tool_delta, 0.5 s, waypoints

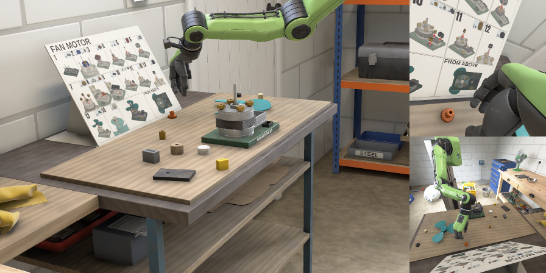R -85 394 1788, 2 100 2, -37 -1 93, 27, tips 15 26 124, 24 68 126, 6 68 125, -10 40 66. Base. Camera 491, -1 29 96, 100 4 0

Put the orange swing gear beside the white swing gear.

R510522507501502499501t500500500m500500500r500500500 B500500500
